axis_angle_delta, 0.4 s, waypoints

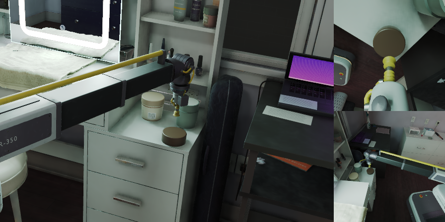R 512 808 105, 0 1 -100, 79 61 0, 40. Camera 541 -624 811, -4 90 -44, 99 9 9

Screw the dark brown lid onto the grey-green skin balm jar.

position: 0.0 -0.1 -1.1; rotation: -0.16 0.00 0.99 3.0
